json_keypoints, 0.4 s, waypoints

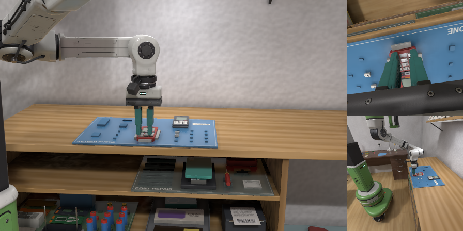R 639 18 37, 0 0 -100, -27 96 0, 20. Base. Camera -453 -466 366, 91 33 -23, 34 -94 1
{"arm": {"points": [638.7, 17.6, 157.2, 644.4, -1.7, 37.3, 633.7, 36.7, 37.2]}, "base": [0.0, 0.0, 0.000]}

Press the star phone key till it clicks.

{"arm": {"points": [638.5, 16.7, 146.9, 644.3, -2.5, 27.0, 633.6, 35.9, 26.9]}}
